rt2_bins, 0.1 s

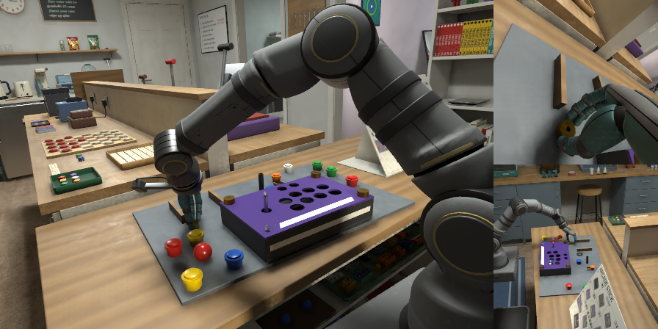R 549 175 26, 0 0 -100, 82 -58 0, 24, tips 12 21 104, 20 57 105, 6 58 105. Base. Camera -64 377 358, 83 -47 -31, -51 -86 -6

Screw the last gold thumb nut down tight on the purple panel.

0 128 128 128 128 128 128 186 127 127 128 128 126 128 128 126 128 128 128 128
